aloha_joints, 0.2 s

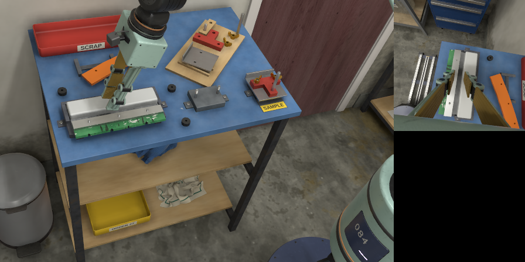R joints 44 39 104 30 24 -71, 685 -538 983, 32 -3 -95, 1 -100 3, 32. Torso joints 154. Camera 911 261 1869, -35 -54 -76, -91 37 15
[0.769, 0.689, 1.821, 0.515, 0.427, -1.234, 0.18, 0.154]

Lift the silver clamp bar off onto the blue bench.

[0.775, 0.683, 1.862, 0.594, 0.421, -1.301, 0.18, 0.154]
